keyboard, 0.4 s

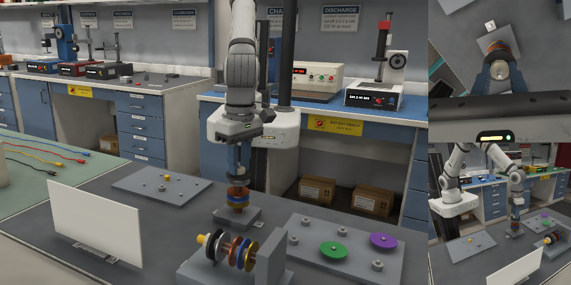R 58 326 772, 0 100 0, -75 0 -67, 29. Base. Camera 466, 0 32 95, 100 0 0

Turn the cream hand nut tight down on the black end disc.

> z11
